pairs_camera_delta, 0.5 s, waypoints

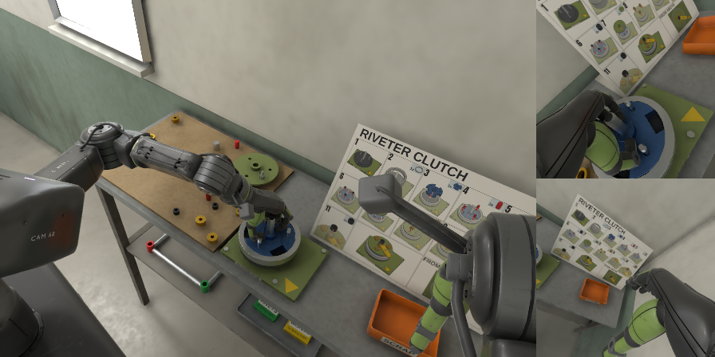R 189 133 389, -7 71 70, 67 -49 56, 96, tips 15 -12 123, 21 106 124, 4 106 125, -13 107 122, -28 104 102. L 6 130 834, 5 82 57, -88 30 -36, 16, tips 19 -25 108, 18 -66 109, 6 -45 62, -10 -43 56, -22 -42 51. Base. Camera 736, 7 -71 -70

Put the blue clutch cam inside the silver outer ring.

R: position x=+0 y=+0 z=+0 rotation rx=+0.0 ry=+0.1 rz=-0.1 | L: position x=+0 y=+2 z=+2 rotation rx=+0.2 ry=+0.7 rz=-0.3 grip=+9 thumb thumb_x=-1 thumb_y=+7 thumb_z=+0 index index_x=-1 index_y=-8 index_z=+0 middle middle_x=+0 middle_y=+0 middle_z=+1 ring ring_x=+0 ring_y=+0 ring_z=+1 little little_x=+1 little_y=+1 little_z=+0 | base forward=+0 left=-1 turn_left=+0.0
